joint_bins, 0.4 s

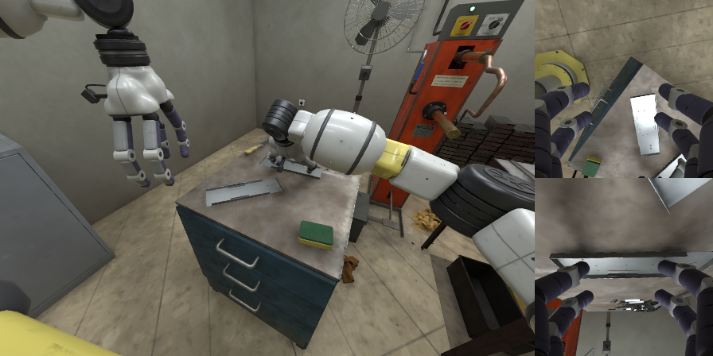R joints 95 1 -79 77 -134 96 171, 916 71 51, 66 -12 -74, 19 98 1, 119, tips 30 -72 235, 29 73 235, -29 72 234, -29 -72 234. L joints -12 135 37 112 -46 85 62, 542 407 201, 0 0 -100, 94 34 0, 120, tips 29 73 235, 29 -73 235, -29 -73 235, -29 73 235. Torso joints 318. Camera 187 21 460, 79 20 -58, 24 -97 0

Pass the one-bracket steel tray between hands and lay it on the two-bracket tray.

132 139 141 126 151 115 84 151 127 128 127 128 128 128 128 128 128 128 128 128 128 128 128 128 128 128 128 152 128 128 128 128 128 128 128 128 128 128 128 128 128
